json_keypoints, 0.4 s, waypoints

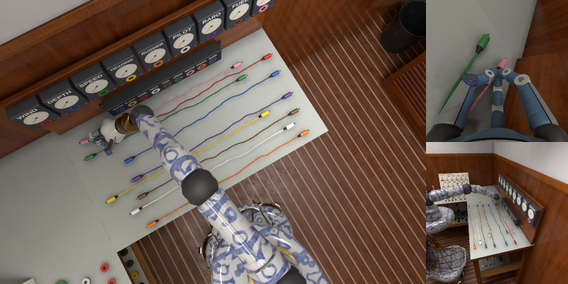R 741 313 881, 24 78 -58, 91 3 42, 0, tips 0 -7 148, 3 4 147, -8 6 148. Base. Camera 342 50 2018, 16 -9 -98, -50 -87 0
{"arm": {"points": [712.2, 219.5, 950.2, 732.2, 312.8, 876.7, 750.3, 313.4, 885.2], "thumb": [0.0, -6.6, 148.1], "index": [3.5, 3.8, 147.1], "middle": [-7.6, 6.1, 148.5]}, "base": [0.0, 0.0, 0.000]}

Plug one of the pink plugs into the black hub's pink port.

{"arm": {"points": [712.5, 219.2, 958.4, 732.4, 312.4, 884.9, 750.5, 313.0, 893.4], "thumb": [0.0, 3.4, 143.1], "index": [-4.6, -2.3, 141.9], "middle": [3.4, -1.9, 141.5]}, "base": [0.0, -0.1, 0.000]}
